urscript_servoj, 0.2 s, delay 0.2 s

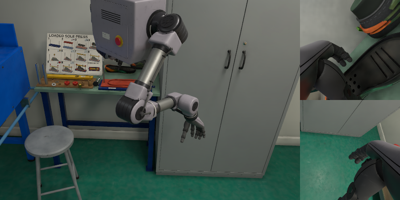R joints -50 6 130 0 -59 0, 143 -299 848, -28 -9 -96, 96 6 -29, 96, tips 15 -12 123, 26 105 124, 5 106 125, -16 106 122, -40 102 103. L joints 18 28 48 -10 -47 41, 472 639 823, -18 18 -97, -71 -70 0, 84, tips 16 2 124, 25 -97 125, 5 -96 125, -11 -40 66, -27 -38 59. Torso joints 565. Base. Camera -769 -889 1691, 62 59 -51, 71 -71 4
servoj([-0.8790, 0.1055, 2.2730, -0.0005, -1.0380, -0.0003]) # right
rq_move(0) # right
set_thumb([0.015, -0.012, 0.123]) # right
set_index([0.026, 0.105, 0.124]) # right
set_middle([0.005, 0.106, 0.125]) # right
set_ring([-0.016, 0.106, 0.122]) # right
set_little([-0.040, 0.102, 0.103]) # right
servoj([0.3223, 0.4811, 0.8303, -0.1735, -0.8143, 0.7119]) # left
rq_move(32) # left
set_thumb([0.016, 0.002, 0.124]) # left
set_index([0.025, -0.097, 0.125]) # left
set_middle([0.005, -0.096, 0.125]) # left
set_ring([-0.011, -0.040, 0.066]) # left
set_little([-0.027, -0.038, 0.059]) # left
set_torso([0.565])
set_base([0.000, 0.000, 0.0000])

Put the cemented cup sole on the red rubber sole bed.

servoj([0.3485, 0.4678, 0.7394, -0.2077, -0.7467, 0.7334]) # left
rq_move(33) # left
set_thumb([0.015, 0.002, 0.124]) # left
set_index([0.025, -0.096, 0.125]) # left
set_base([0.000, 0.000, 0.0005])
